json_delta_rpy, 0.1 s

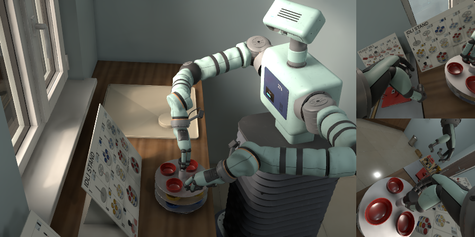R 501 147 179, 0 1 -100, 16 99 1, 29, tips 13 18 104, 17 59 105, 3 59 105. L 515 329 232, 1 -35 -94, -100 1 -2, 26, tips 13 -13 91, 13 -66 92, 6 -37 63. Base. Camera 841 1094 1070, -25 -77 -58, -96 28 5

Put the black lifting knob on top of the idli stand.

{"right": {"position": {"x": 0.0, "y": 0.0, "z": -2.0}, "grip": 0.18}, "left": {"grip": 0.32}}
